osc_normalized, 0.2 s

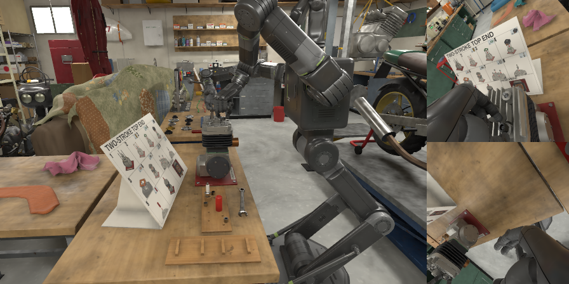R 412 -304 264, -26 97 0, 2 1 -100, 66, tips 15 6 124, 24 87 125, 6 88 126, -10 40 66, -21 39 59. L 353 2 252, 1 -1 -100, -88 -48 0, 8, tips 15 -30 124, 15 -64 125, 6 -43 74, -10 -40 66, -22 -39 59. Base. Camera 364 1035 499, 3 -94 -33, -100 -3 -2

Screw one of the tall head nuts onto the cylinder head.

[-0.005, -0.004, 0.001, 0.000, 0.000, 0.000, -0.38, 0.000, 0.000, 0.000, 0.000, 0.000, 0.000, 0.000, 0.000, 0.000, 0.000, 0.000, 0.000, 0.000, 0.000, 0.000, -0.007, -0.007, 0.006, -0.008, -0.013, 0.654, 0.85, 0.006, -0.006, 0.000, 0.000, 0.000, 0.000, 0.000, 0.000, 0.000, 0.000, 0.000, 0.000, 0.000, 0.000, 0.000, 0.000, 0.000, 0.000]
